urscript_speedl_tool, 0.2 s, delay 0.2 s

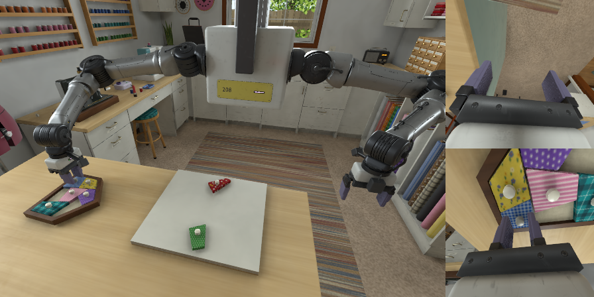R -544 509 600, 0 100 0, -23 0 -97, 29. L 424 460 462, 0 100 0, 97 0 -25, 94. Base. Camera 1398, 0 54 84, 100 -1 0

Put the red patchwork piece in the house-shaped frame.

speedl(in_tool([0.193, -0.035, -0.105, 0.00, 0.00, -0.11]), a=5) # right
rq_move(156) # right
speedl(in_tool([0.000, 0.000, 0.000, 0.00, 0.00, 0.00]), a=5) # left
rq_move(0) # left
set_base([0.000, 0.000, 0.00])
